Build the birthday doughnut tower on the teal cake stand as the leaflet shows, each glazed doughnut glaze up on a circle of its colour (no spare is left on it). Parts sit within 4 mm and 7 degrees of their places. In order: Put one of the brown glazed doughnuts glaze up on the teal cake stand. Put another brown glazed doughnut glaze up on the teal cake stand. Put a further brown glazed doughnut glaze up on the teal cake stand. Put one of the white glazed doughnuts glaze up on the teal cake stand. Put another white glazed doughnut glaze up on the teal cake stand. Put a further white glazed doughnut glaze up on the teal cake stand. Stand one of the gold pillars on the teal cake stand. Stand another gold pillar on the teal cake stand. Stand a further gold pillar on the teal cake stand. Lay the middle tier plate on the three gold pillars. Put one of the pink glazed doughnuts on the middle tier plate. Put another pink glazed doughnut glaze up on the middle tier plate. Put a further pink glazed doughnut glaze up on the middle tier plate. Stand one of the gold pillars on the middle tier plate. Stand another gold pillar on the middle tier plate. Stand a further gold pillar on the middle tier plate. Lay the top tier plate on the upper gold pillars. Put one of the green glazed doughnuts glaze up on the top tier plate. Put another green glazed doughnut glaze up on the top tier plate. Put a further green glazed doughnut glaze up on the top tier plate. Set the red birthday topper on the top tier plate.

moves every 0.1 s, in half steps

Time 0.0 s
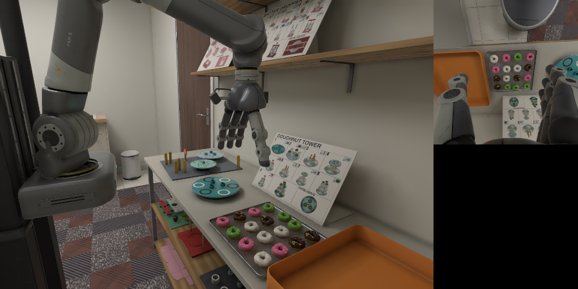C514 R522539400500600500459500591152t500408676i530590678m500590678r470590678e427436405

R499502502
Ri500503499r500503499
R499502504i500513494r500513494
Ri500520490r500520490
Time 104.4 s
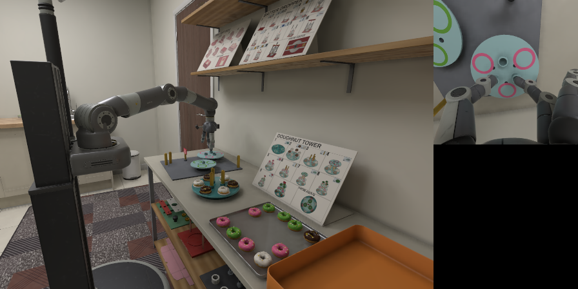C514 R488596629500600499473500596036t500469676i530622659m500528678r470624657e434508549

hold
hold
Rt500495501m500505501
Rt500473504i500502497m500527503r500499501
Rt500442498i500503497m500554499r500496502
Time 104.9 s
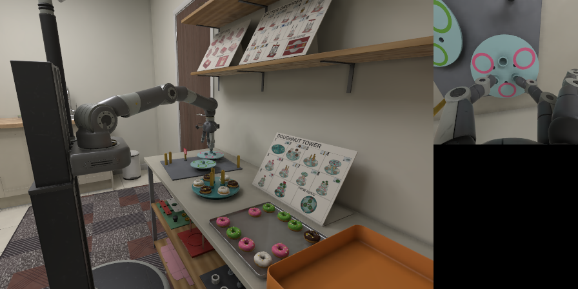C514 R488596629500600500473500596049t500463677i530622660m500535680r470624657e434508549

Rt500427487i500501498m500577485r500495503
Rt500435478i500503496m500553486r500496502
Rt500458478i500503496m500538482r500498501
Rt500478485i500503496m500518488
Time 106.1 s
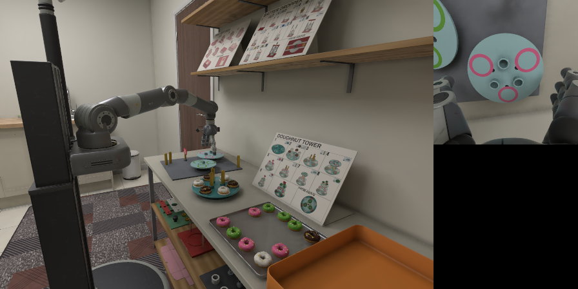C514 R489602628500600500473500596152t500386661i530614664m500612664r470613663e435512549

R500552500
R499538502
R500520500
hold
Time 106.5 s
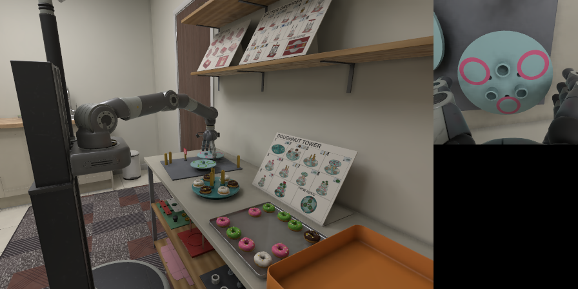C514 R489610628500600500473500596152t500384659i530614662m500614662r470614663e436516549

R500502500
hold
Rt500505505i500495504m500495504r500495503
Rt500512510i500488509m500488509r500488508
Rt500513510
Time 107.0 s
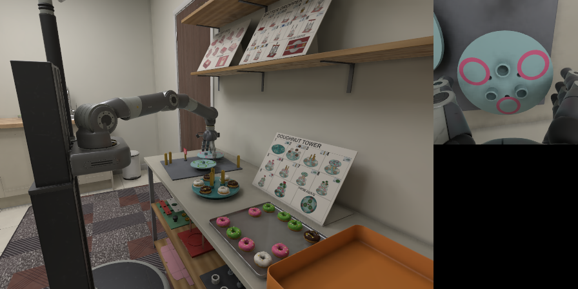C514 R489610628500600500473500596152t500387663i530610666m500610666r470610665e436516549

Rt500515510i500490506m500489507r500488508
Rt500508505i500492505m500493504r500490507
Rt500501501i500493504m500499501r500496503
Rr500500501
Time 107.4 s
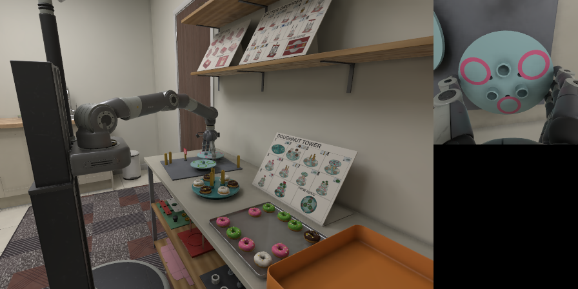C514 R489610628500600500473500596152t500395669i530599673m500603671r470599673e436516549

Rt500505503i500500499m500497502r500498501
Rt500511506i500498501m500494503r500495502
Rt500517508i500495502m500491504r500492503
Rt500517508i500494503m500490504r500492503
Rt500517508i500493504m500489505r500491504
R500502500
R500488500i500493503
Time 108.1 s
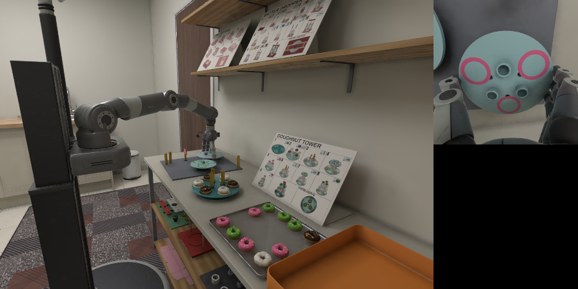C514 R489610628500600499473501596152t500397670i530598674m500602671r470598674e436516549

R501474496
R501462478
R504460455501502498500e488404483
R507464432501506498500
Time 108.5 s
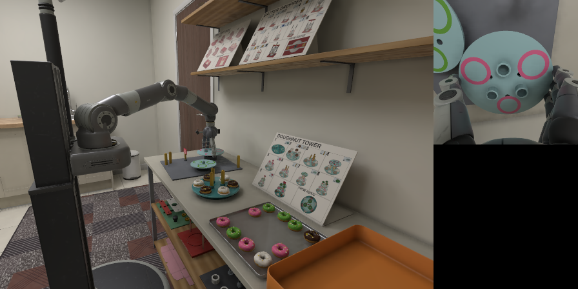C514 R490602621501600500474500597152t500397670i530598674m500602671r470598674e434504547

R509466413500510500500
R510468402499512502500
R511470397499512502500
R509474396499512502500
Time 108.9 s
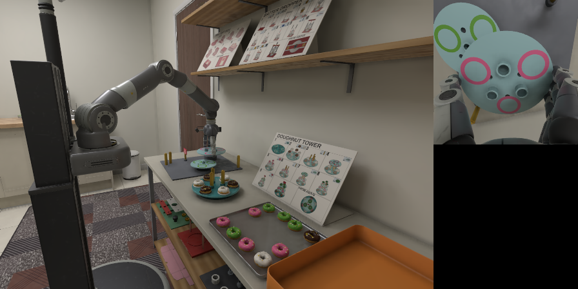C514 R491596603500600501482499598152t500397670i530598674m500602671r470598674e433481537

R509478396499514502500
R511478395497514500500
R511480395497514500500
R511480395499512502500e488448453
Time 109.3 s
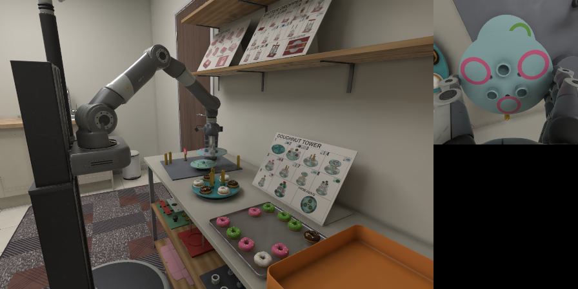C514 R494591577500600501493499600152t500397670i530598674m500602671r470598674e432467525

R512482393499512502500e488452453
R509482396497514500500
R511484395497514500500
R511486395499512502500
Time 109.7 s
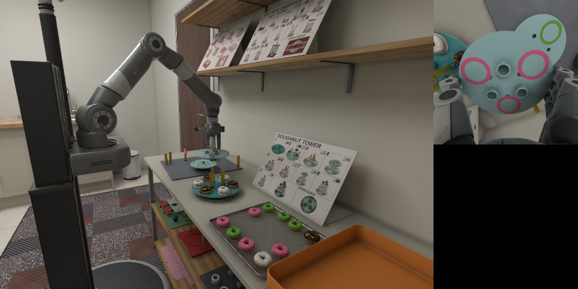C514 R496587553500600501503499600152t500397670i530598674m500602671r470598674e430457515

R513486394499512502500
R511486395499514502500t500517508i500495502
R509488396498514499500
R511492395498514499500
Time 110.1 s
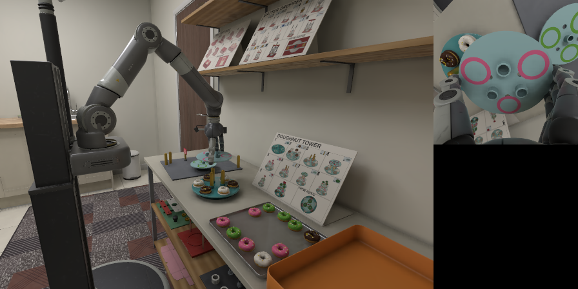C514 R498584530501600501513499599152t500397670i530598673m500602671r470598674e430450503

R511494395499512502500
R510498399499510502500
R510502409499508502500
R506512434499506502500
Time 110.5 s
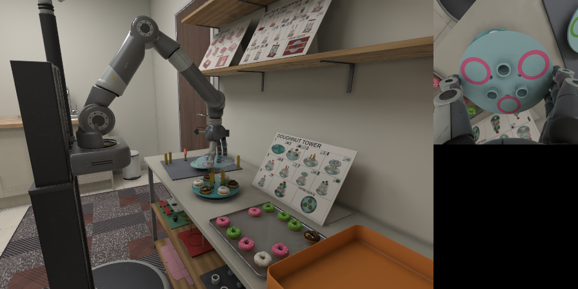C514 R500583509500600501521499598152t500397670i530598673m500602671r470598674e430447494

R505522461
R502528484498500499500
R501530496
R498520499
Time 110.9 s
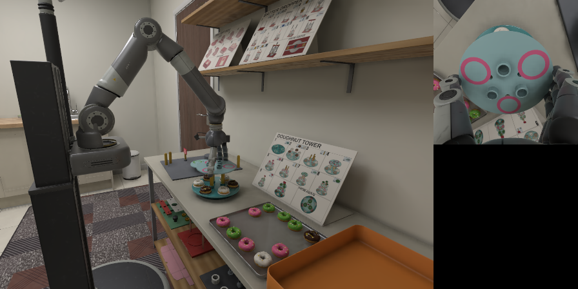C514 R501589505500600500521500598152t500397670i530598673m500602671r470598674e434449493

hold
hold
hold
hold
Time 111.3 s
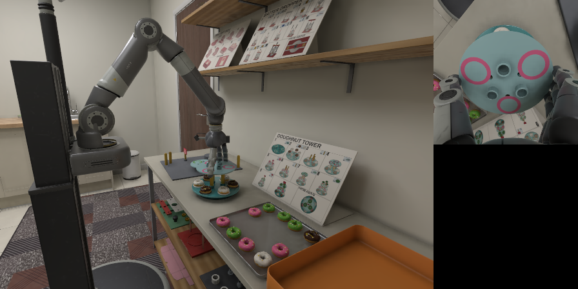C514 R501589505500600500521500598152t500397670i530598673m500602671r470598674e434449494

R500508500
R501514498500502500500
R501514498e501504508
R500512500
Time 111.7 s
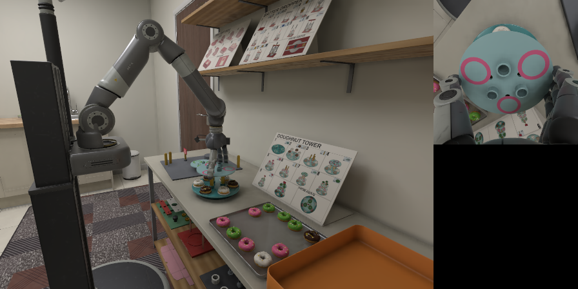C514 R501591505500600500522500598152t500397670i530598673m500602671r470598674e435450495

R497512500
R500512500
hold
R500502500
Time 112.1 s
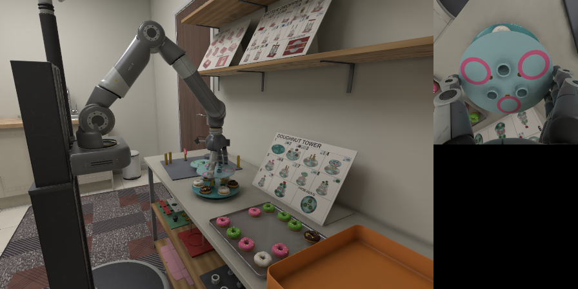C514 R501593505500600500522500598152t500397670i530598673m500602671r470598674e436451496

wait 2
Rt500512506i500496502m500492504r500493503
Rt500504502i500499500m500497501r500498501
Rt500499499i500501499m500501499r500501499
Rt500498498i500502498m500502498r500502498
Rt500497498i500504498m500503498r500503498
R500502500t500496497i500505497m500504497r500504497
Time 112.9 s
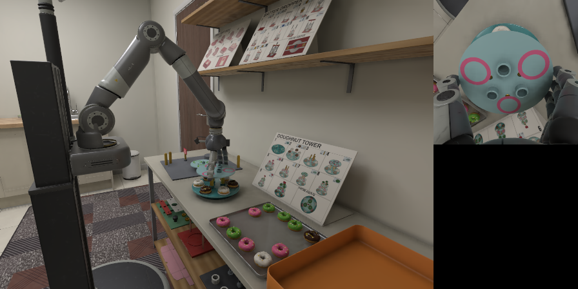C514 R501593505500600500522500598152t500395668i530600672m500604669r470600672e436451496

Rt500489491i500513491m500511492r500513491
Ri500512492m500509493r500513491
hold
Ri500504497
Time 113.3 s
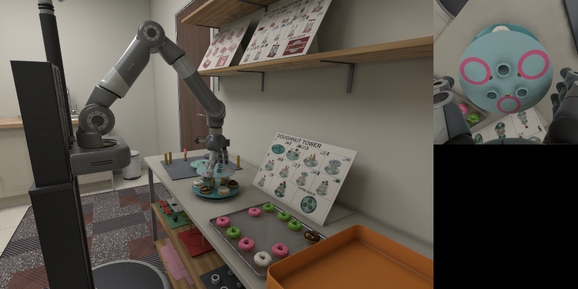C514 R501593505500600500522500598152t500386661i530612664m500613663r470613663e436451495

R500500500
R500488500i500501499
R500470500
R500450500
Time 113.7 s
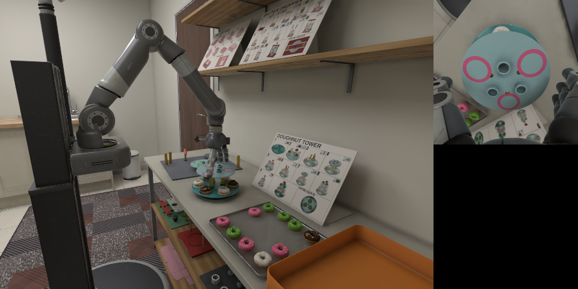C514 R501590505500600500522500598152t500384659i530614663m500613663r470614663e434450495

R498440499
R500448500
R500466500
R500484500
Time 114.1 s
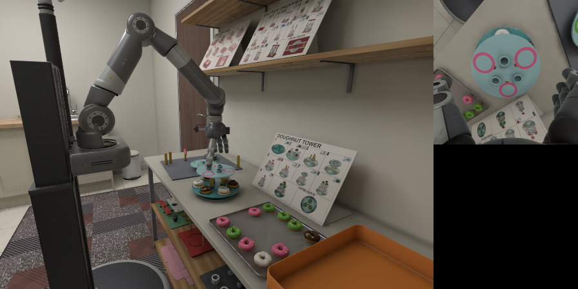C514 R501579505501600501522499598152t500384659i530614662m500613663r470614662e428445491

hold
hold
hold
Rt500501501i500501500m500500501r500501500
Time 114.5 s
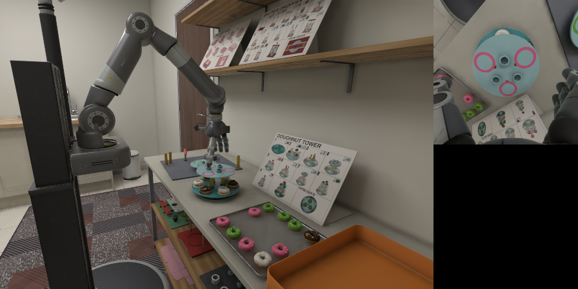C514 R501578505500600500522500598152t500384659i530614662m500613663r470614662e427445491

Rt500506506i500504499m500495505r500504499
Rt500514511i500507497m500486510r500507497
Rt500521514i500508496m500480513r500508496
Rt500519512i500503499m500482511r500503499
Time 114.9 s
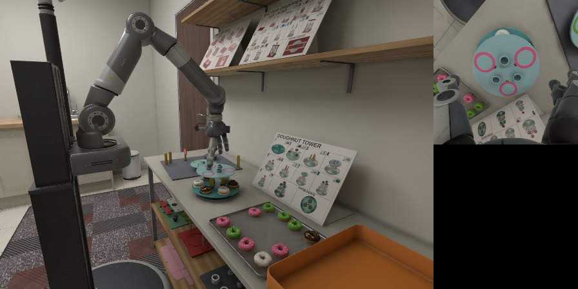C514 R501578505500600500522500598152t500398670i530623658m500599673r470623658e427445491

Ri500503498r500503498
hold
hold
hold
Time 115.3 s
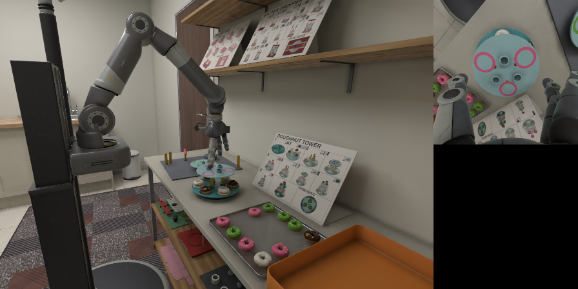C514 R501578505500600500522500598152t500407676i530625657m500591678r470625657e427445491

R510504487t500509500m500491500
R522506471t500512500m500488500
R538512451500504500500t500511500m500489500
R548516434500510500500t500509499m500489499
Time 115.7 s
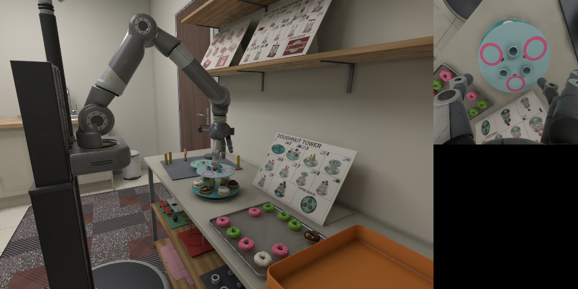C514 R507579497500600500524500597136t500419676i530625657m500578678r470625657e431446490

R557518423500512500500t500508500m500489500
R561522418500512500500t500507500m500489500
R561526418500514500500t500507500m500488500
R561528418498514499500t500507500m500488500e549532482
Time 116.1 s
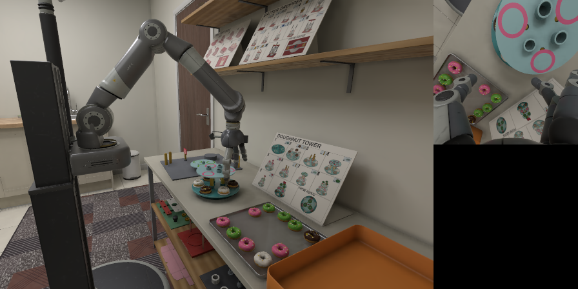C514 R520584479499600500534500594113t500428676i530625657m500564678r470625657e443453486

R561530418500514497500t500507500m500488500e549536482
R558532418501514498500t500508499m500488500
R557538420500512500500t500508499m500488500
R556546424498512499500t500509500m500488500
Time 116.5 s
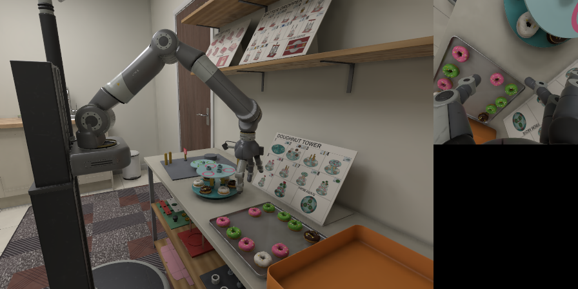C514 R533592461499600500543500590090t500436676i530625657m500549678r470625657e455463480

R549556437500512497500t500509500m500488500
R539560449500510497500t500510500m500495500
R523552467t500510500m500495500
R511538486500502497500t500510500
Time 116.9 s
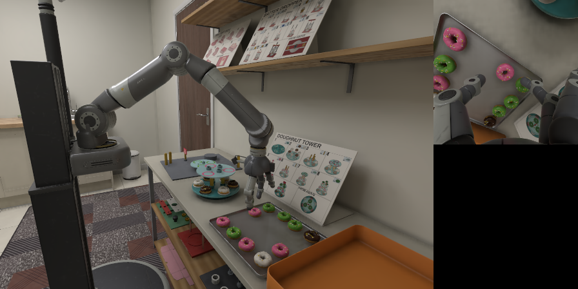C514 R540603451499600500549500587071t500446676i530625657m500541678r470625657e465474474

R502520497t500511500
Rt500501500m500498500
Rt500502500i500498502m500495499r500498502
Rt500503500i500499500m500500499r500499500
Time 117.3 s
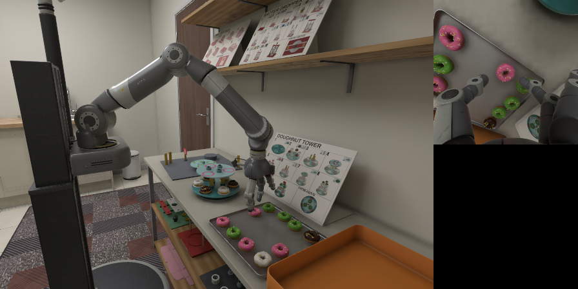C514 R540604451500600500549500587064t500452676i530625657m500538678r470625657e466475474

Rt500505500m500501500
R499508502t500505500i500501499r500501499
R500518503t500501500m500499501
R500530503t500502499i500502498m500496499r500502498
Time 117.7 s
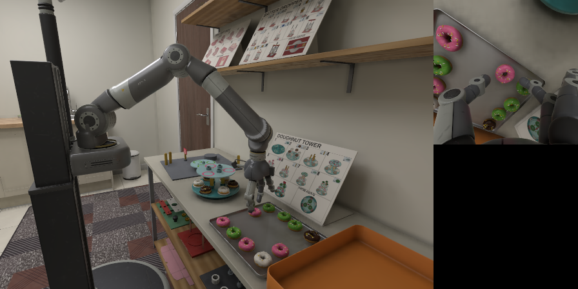C514 R540606451500600500549500587060t500456676i530621660m500539678r470621660e467476474

R500538500499502502500t500502500i500504497m500498500r500504497
R500536500i500505496m500502500r500505496
R500530500t500502500i500505496r500505496
R500522500i500502498r500502498
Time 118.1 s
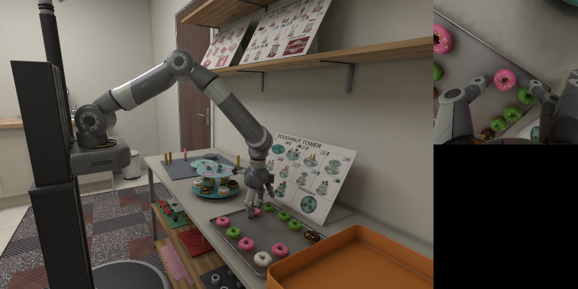C514 R540613451499600500550501587058t500458676i530625657m500539678r470625657e470481474

hold
hold
hold
Rt500508500m500496500
Rt500510500
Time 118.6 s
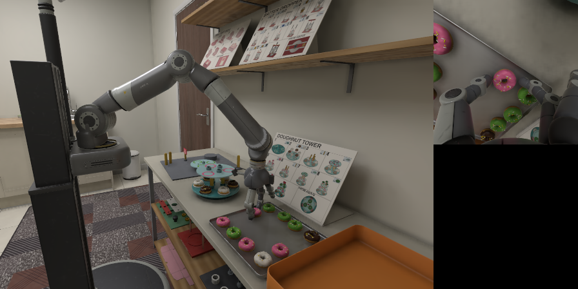C514 R540614451500600500550500587054t500461676i530625657m500538678r470625657e470481474

Rt500505500
Rt500505500m500496500
Rm500496500
Rm500496500
Rm500496500
Rm500499500
Rt500503499i500496504m500496499r500496504
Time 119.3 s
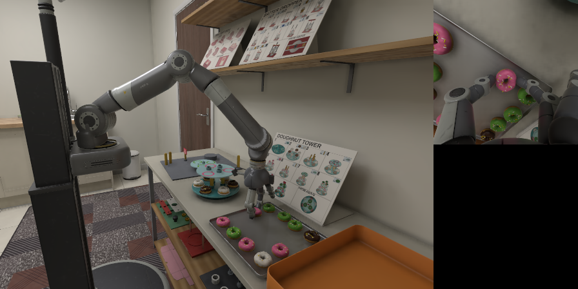C514 R540614451500600500550501587042t500467676i530625657m500533678r470625657e470481474

Rt500504499i500493506r500493506
Ri500493506r500493506
hold
Ri500495503m500498500r500495503
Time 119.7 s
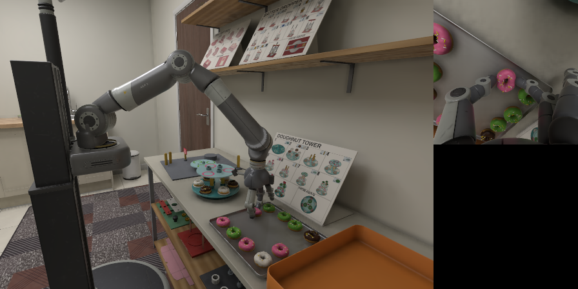C514 R540614451499600500550501587037t500470675i530617664m500530677r470617664e470481474

Rt500502500i500496503r500496503
R500494500i500495503m500498500r500495503
R500478500i500496503m500497500r500496503
R497460508t500502500
R490448520500498500500e473458519
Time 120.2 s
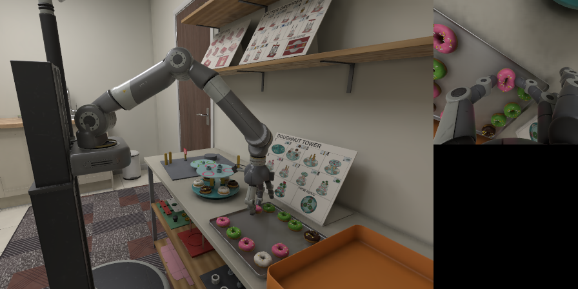C514 R540609452500600500549501587035t500471675i530612667m500529677r470612667e468478474

R481444541500496500500e462450529
R471440564500494500500i500501499m500499500r500501499e453444535
R463440578500492500500i500503498r500503497e447444540
R461444583499492502500i500505496r500505496
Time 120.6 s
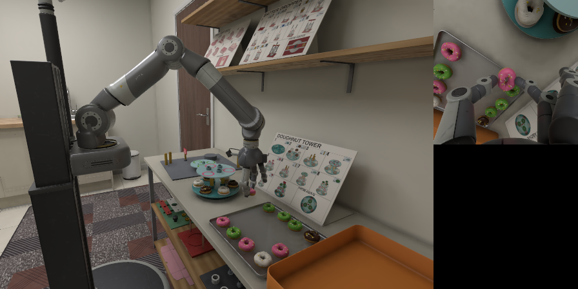C514 R534596464501600500545500589034t500472675i530612667m500529678r470612667e458466482

R461450586500492503500i500506496m500500501r500506496
R460454588500492503500i500505496r500505497
R457458588499492502500i500504497r500504497
R458460591500492500500i500503498m500499499
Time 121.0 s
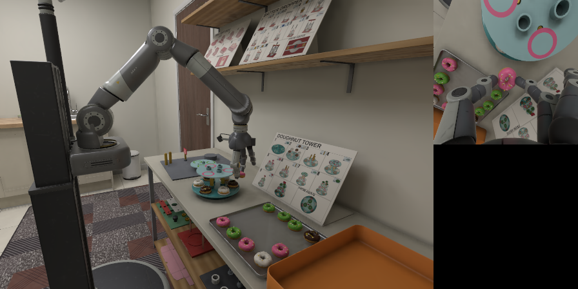C514 R525585484500600499540500592034t500472675i530618662m500530679r470618662e447457489

R459466589502494501500r500502498
R461476583500494503500i500501499r500502498
R469490570500494503500i500502498
R479506547r500502499
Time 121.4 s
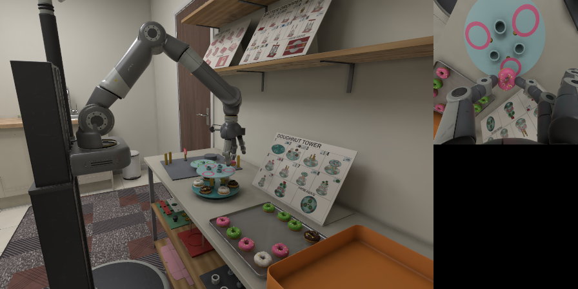C514 R518579500500600500536500593034t500472675i530620661m500529678r470620660e438452494

R489512521
R497508508
Rr500500499
hold
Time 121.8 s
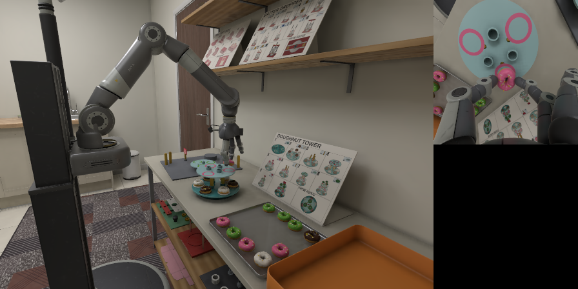C514 R516580505500600500535500594034t500472675i530619662m500529678r470622659e438452496

hold
R500516497
R501530496
R501536496e509508512
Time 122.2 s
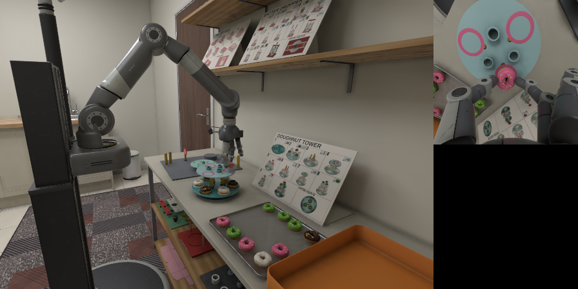C514 R516583504499600500535500594034t500472675i530619662m500529678r470618663e439454496

R500532500e507508510
R499520502
hold
hold
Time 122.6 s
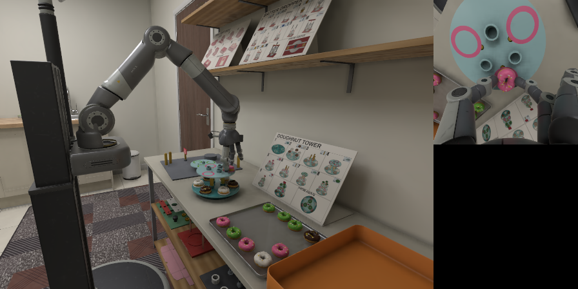C514 R516587504499600500535500594034t500472675i530619662m500529678r470618663e441455497

hold
Ri500505496r500505496
Rt500497501m500502501
Rt500491501i500505496m500507501r500505496
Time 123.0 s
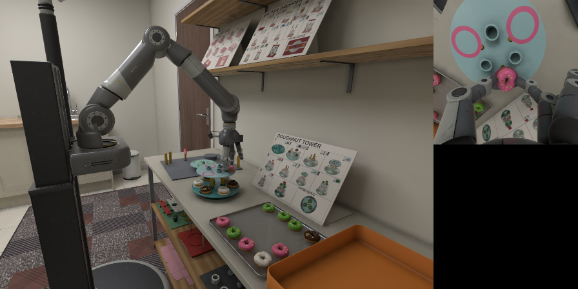C514 R516587504500600500535500594036t500471676i530623659m500530678r470621660e441455497

Rt500487500m500510500r500505496
Rt500489500
hold
Ri500502498
hold
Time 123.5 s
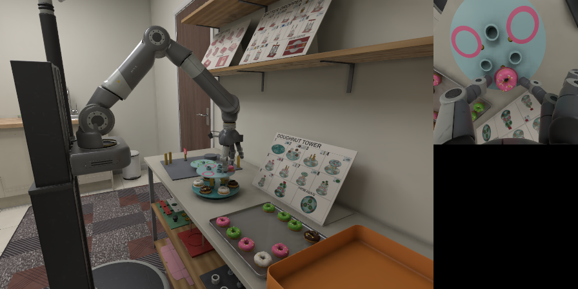C514 R516587504500600500535500594057t500459676i530623659m500539678r470625657e441455497

R500500500
R500486500i500503497
R501472498
R501468488
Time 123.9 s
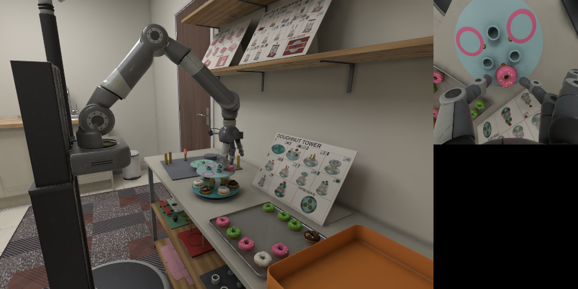C514 R516583504500600500535500594057t500459676i530622659m500539678r470625657e440454497

R502472474500498500500
R506482444500496500500
R509490419500494500500
R510498405500492500500
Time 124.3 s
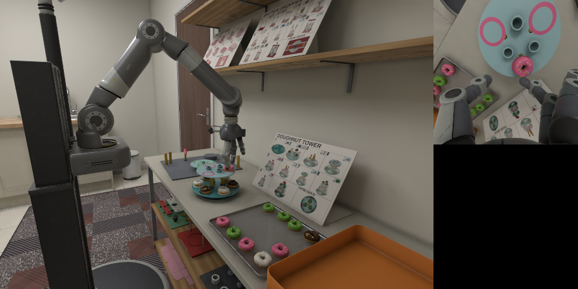C514 R517579490500600500532500595057t500459676i530622659m500539678r470625657e439451491

R511504397500490500500
R512510396500488500500
R512512396500488500500
R511514397498490499500
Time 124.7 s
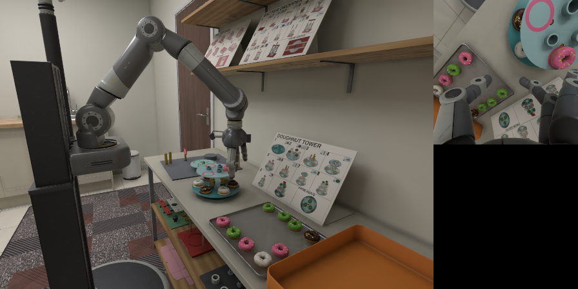C514 R520581467500600500523500597057t500459676i530622659m500539678r470625657e442452480

R510516399498490499500e520510465
R511520397500488500500
R513522399500488500500
R511524397498490499500
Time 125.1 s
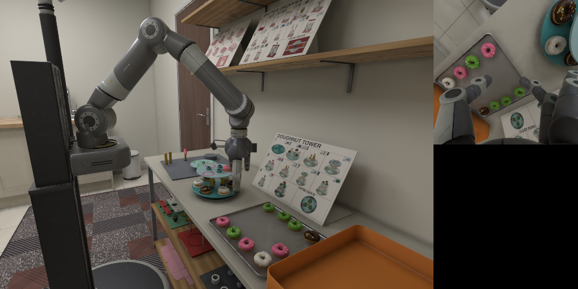C514 R522585444500600501514500599057t500459676i530622659m500539678r470625657e448455471

R510524399498490499500
R510528399500490500500
R511532400500490500500
R510536402498488499500
